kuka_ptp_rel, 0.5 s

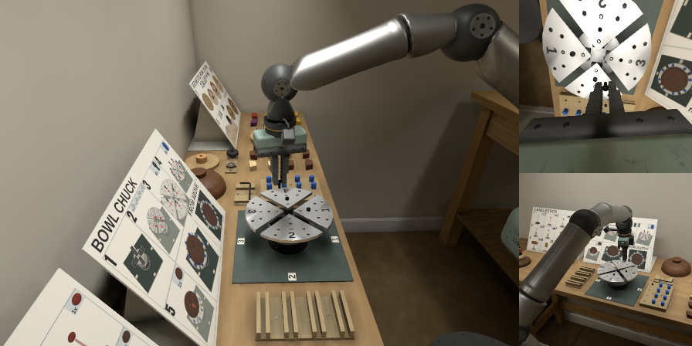R joints 26 49 30 66 -24 71 -100, 676 -117 162, 0 0 -100, 98 22 0, 9. Torso joints 497. Base. Camera 715 541 556, 1 -87 -50, -100 0 -2

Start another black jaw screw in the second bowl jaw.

PTP_REL {A1 1.78, A2 1.15, A3 11.15, A4 9.71, A5 -9.27, A6 -4.17, A7 -36.48}
GRIP(0.3)
